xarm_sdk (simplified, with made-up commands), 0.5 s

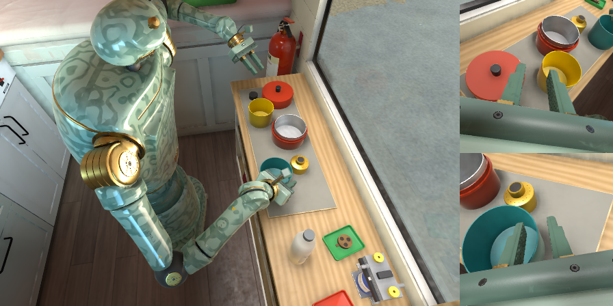R 559 -95 92, 57 60 -56, 73 -69 0, 30. L 446 359 185, 65 -55 -53, -65 -76 0, 30. Base. Camera 419 -558 901, -6 57 -82, 100 7 -3
right.set_servo_cartesian([558.9, -95.0, 91.9, -179.9, -55.6, 46.5])
right.set_gripper_position(232)
left.set_servo_cartesian([446.0, 359.2, 185.0, 179.7, -58.0, -40.0])
left.set_gripper_position(236)
base.move(0.0, 0.0, 0.0)

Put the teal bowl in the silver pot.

right.set_servo_cartesian([559.3, -94.1, 89.4, -179.9, -55.7, 46.4])
right.set_gripper_position(0)
left.set_servo_cartesian([446.0, 359.0, 185.0, 179.7, -58.1, -40.0])
base.move(-0.1, 0.1, 0.0)
